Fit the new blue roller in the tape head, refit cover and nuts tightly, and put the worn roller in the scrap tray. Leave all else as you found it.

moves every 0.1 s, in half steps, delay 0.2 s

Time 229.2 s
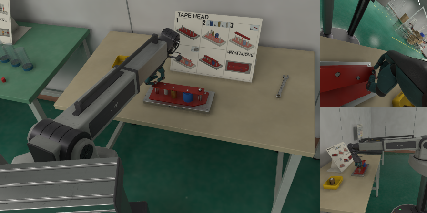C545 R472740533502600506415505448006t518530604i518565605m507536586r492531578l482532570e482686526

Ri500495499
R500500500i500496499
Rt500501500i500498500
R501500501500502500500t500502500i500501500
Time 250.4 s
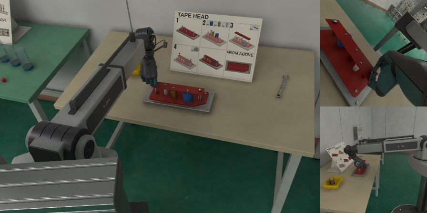C545 R472740532503600507504507400000t518536605i519557604m507533570r492529564l483531557e458686532

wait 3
R501502501t501510494i502492495
R501504501500498500500t500504497i500496498
R501504501500494500500t500499500i499500500r499500500l499500500
R501502501497490500500i500501500r500500499l501500500
R500500500497480500500i500501500r501500500l501500500
R500496500496462501500t500498500i500502501r501500500l501500500
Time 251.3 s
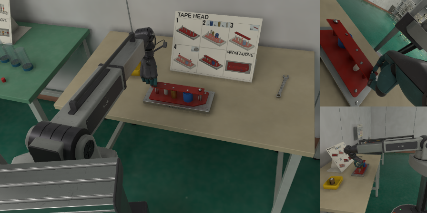C545 R472740532503600507506507400000t518536605i519557604m507533570r492529564l482531557e457686532

R501494499492432500500t500497500i499503501
R501494499492404500500t500494501i499507501m500500504r499500503l500500504
R501496499492390500500t500496501m500501505l500499506
R504498499494388500500t500498499m499502511r499501509l500501507
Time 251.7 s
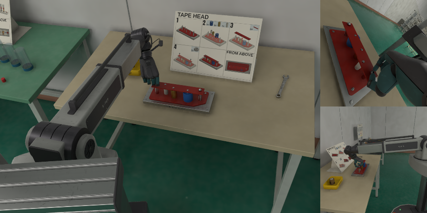C545 R472739532501600503543503410000t518533605i519560604m507533570r493529564l483531557e448686528

R506500497499388499500r499501506l500500507
R506500497501386499500m500502506l500502508
R503498500503386500500m500501503r499501503
R504498501503388500500m500501503r500501503l500502505
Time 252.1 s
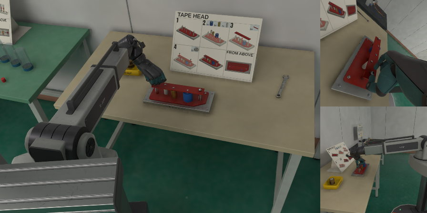C545 R473739531499600499592501461005t518530604i518565605m506534580r492530572l482531564e441686515

R504500501503388500500m500501503r500501503l500501502
R503500503504388501500m500501503r500501502l500501502
R503500503504394501500m500501503
R504498504504400501500r500500501
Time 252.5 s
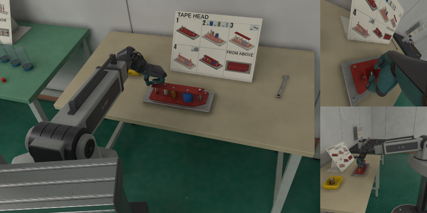C545 R473739531500600498591501542005t518530604i518565605m506535584r492531576l482532569e443685494

R504498504503402503500l501500501
R503498506503402503500
R503498506503400503500
R500498506504394504500
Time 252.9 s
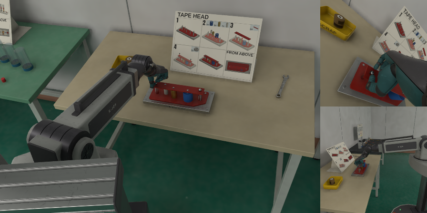C545 R474739532501600498538502593006t518530604i518565605m506536586r492532578l481533570e456685483

R500498506503388506500
R499498507501386504500
R499500507501386504500
R499500507500388503500
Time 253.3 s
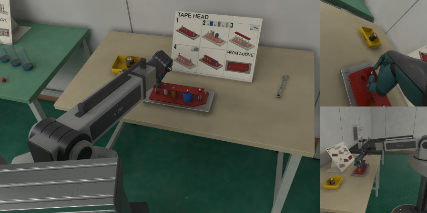C545 R474739532501600499453501588006t518530604i518565605m506536587r492531578l482532570e478685491

R499500504500388503500
R497502503500386503500
R496506501501388499500
R494508503504388496500
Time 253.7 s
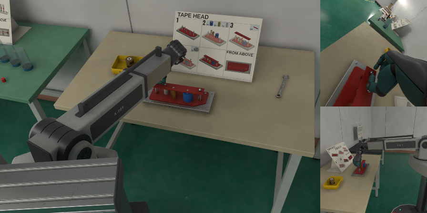C545 R473739533501600501403501525006t518530604i518565605m506536587r492531578l482532570e487686511

R496506501504406496500
R496502501500440497500
R497500500499472499500
R500500500499490499500
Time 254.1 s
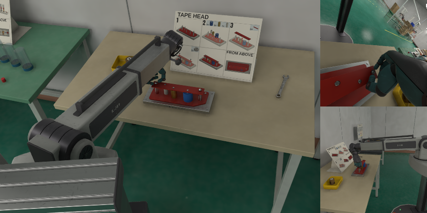C545 R473740533502600506409504459006t518530604i518565605m506536587r492531578l482532570e484687523

hold
hold
R500500503500490500500t500501500i500499500
R501500501501482499500t499505500i500496500
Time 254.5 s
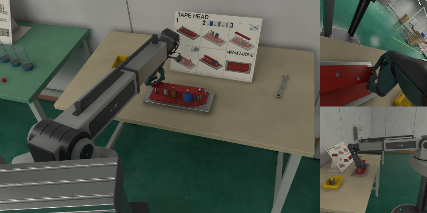C545 R472740533503600506415505447006t518530604i518565605m506536587r492531578l482532570e481686526

R500500500501486499500i500495499
Rt500504500
Ri501495499
Rt501501500i501496499
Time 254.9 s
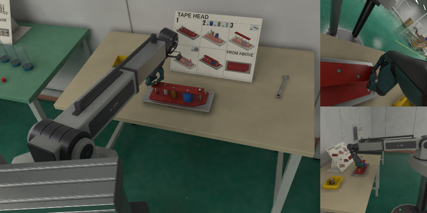C545 R472740533502600507420506440000t517534604i518561604m506536587r492531578l482532570e480686527

R501500501500502500500t500502500i501496499
R501500501500506500500t500499499i500499499
R501502501499520501500t500502498i500497498m500499498r500499497l501500498
R503502503497538503500t500503498i500496498m500499496r500499496l501499497
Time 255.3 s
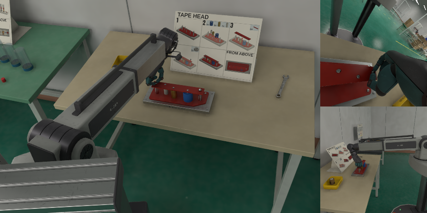C545 R472740533503600507419506441000t517536604i519558603m506536587r492531578l482532570e480686527

R503502503494568506500t501504498i501495498m500498496r500499496l501499496
R506502503493594507500t500505498i501494497m500498496r500499496l501499496
R506502503494606506500i501493496m500498496r500499496l501499496
R504502501496610504500t500506497i501492496m500498496r500499496l501500497
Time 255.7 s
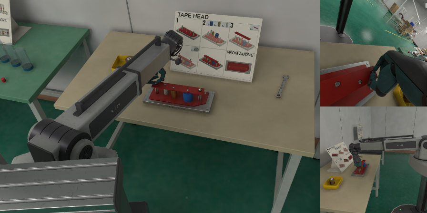C545 R473740533501600502401502484000t518537604i519558603m507534582r492530574l482531566e487687519

R506502500499610501500m500499496r500499496l501500497
R504502499500610500500t501507496i502491495m500499496r500499496l501500497
R504504499500612500500t500508495i502490494m500499496r500499496l501500497
R504504499500610500500t500509495m500499496r500500496
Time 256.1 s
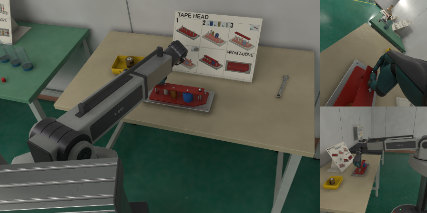C545 R473740533500600499414500551000t518537604i519558604m507533578r492529571l483531562e486687504

R503504497500610497500
R503504497500608497500t500510494i502489494m500500497r500500496l501500498
R503504497500606497500
R500506497499602499500m500500497r500500496l500500498
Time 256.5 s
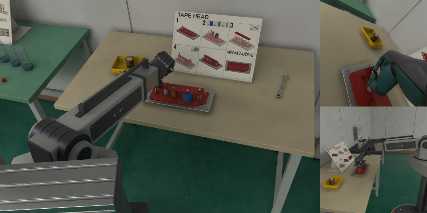C545 R474740532500600499478501598000t518537604i519558603m507532574r492529567l483531560e473686487

R497506497500598497500
R497506500500596497500
R497506500500598497500
R497506500497604497500
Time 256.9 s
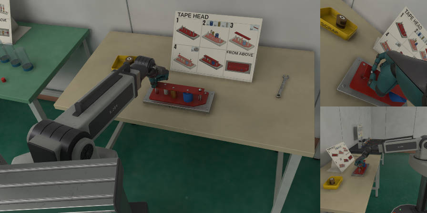C545 R474740531499600500550501587000t518536604i523557603m507532571r492529564l483531557e456686483

R497506503497610497500
R497506503497612497500t502511493m500501499l501500500
R499506504497610497500
R499506504497610497500
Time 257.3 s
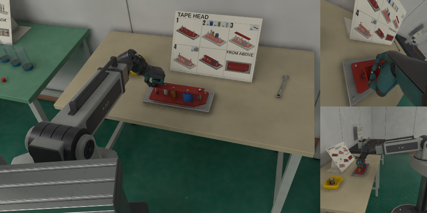C545 R473740531499600501596501527000t517536605i523557603m507532571r492529564l483531557e443686493

R500504506497586497500
R501504504496544499500
hold
hold
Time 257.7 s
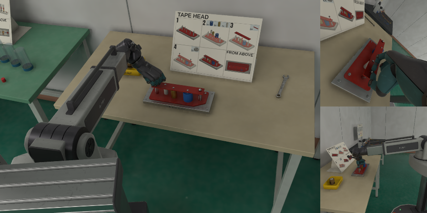C545 R472740531500600501592500461000t516537605i523556604m507533570r493529564l483531556e440687513

R501500501500500500500
Rt504511492i498490493
hold
hold
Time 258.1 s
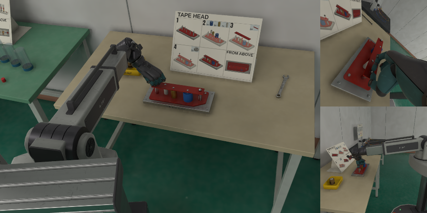C545 R472740531500600500591500459000t517537605i523556604m507533570r493529564l483531556e440687515

hold
R501500501
Rt503511492i501490494
hold
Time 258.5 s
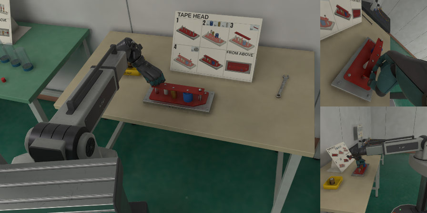C545 R472740531500600500591500459000t518536605i520557604m507533570r493529564l483531556e440687515

hold
hold
Ri499490493
Rt502508496i498492495
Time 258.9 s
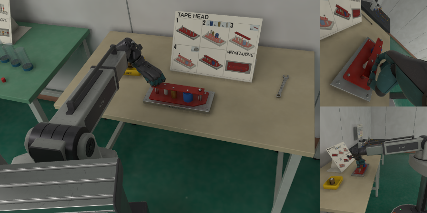C545 R472740531500600500591500459000t519536605i523556604m507533570r493529564l483531556e440687514

R503504503499498501500t500502499i500498499
R504506501499496501500t500499500i504500500r500500501
R506504503500494500500i503501500r500500501
R504502501500488500500t500498500r500500499
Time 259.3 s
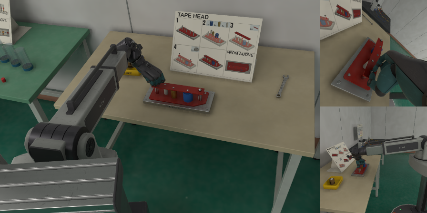C545 R472740531500600500592500460000t519536605i520557604m507533570r493529564l483531556e440687515

R504498501500476500500i501502501r500500499
R504496501500458500500t500496501i500505501m500500504r500500503l500500502
R504498501500428500500t499493499i499508501m500501508r499501505l500499505
R504500499501406501500i497506501m500502509r499501505l499501507
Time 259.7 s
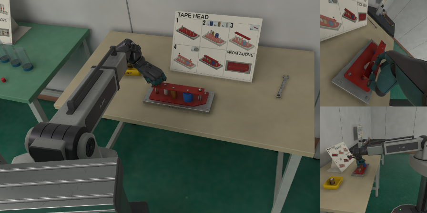C545 R473740531500600500596500473000t519534605i523558604m507533570r493529564l483531557e440687512

R504504499501396501500t499498499i497503500m500503509r499503506l500500507
R504506501501404501500t500502500m500502508r499501507l500502508
R503504503503436500500t500503500i498500500m499502507r499501507l500501506
R501500501503468500500i498500500l500502505
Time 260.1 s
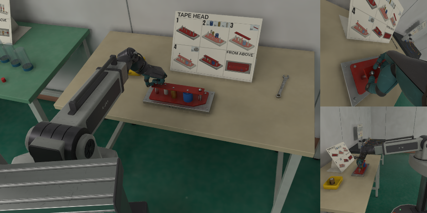C545 R473740531499600499592501539007t518528604i520565605m507535581r492531572l482531564e442686496

R501500501501486499500
Rm500500501
hold
Rl500500501
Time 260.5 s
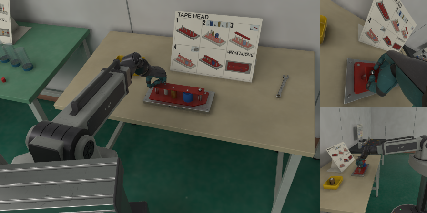C545 R474740531500600500581500559005t518531604i518565605m506536586r491531578l482532569e446686489

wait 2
R499502501501496501500t500502499i500497499
R497504503501492501500t500505500i501495499
R499504501500492500500
R499504501i501495499
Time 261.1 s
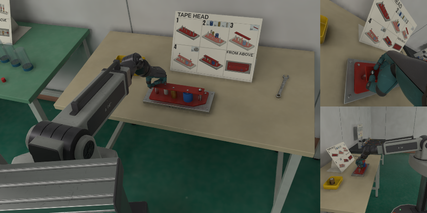C545 R474741531500600500579500561002t518533604i518563605m506536586r491531578l482532570e446687488

Rt500497500i500495499
Rt500497500i500499500
Rt501504497i501495497m500499498r500500498l501500499
R500502500499504501500t501512494i502489493m500498496r501499496l501499496
R500500500500516500500t501516491i503485490m500498496l502499496
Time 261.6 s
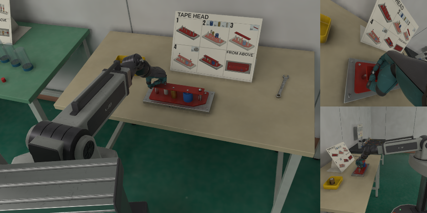C545 R473741531500600500578500563000t518533604i519559604m506536586r491531578l482532570e446687488

R499500501500528500500t501514492i503487491m500498496r500499496l502499496
R499502501500536500500t502516490i503486491m500498496r500499496l502500496
R499502501499538499500t502517490m501499496r500499496l501499496
R499502501499538499500m501499496r500499496l501499496
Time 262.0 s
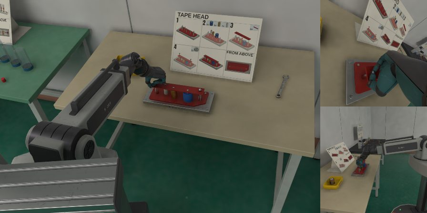C545 R473741531500600500586500551000t518536604i519557602m506534582r492530574l483531565e445687490

R500504503499536499500m500499496r500499496l500499496
R500504503500536500500t502516489m500499496r500499496
R500504503500538500500m500499496r500499496
R500504503499538501500m500499496r500500496l500501498
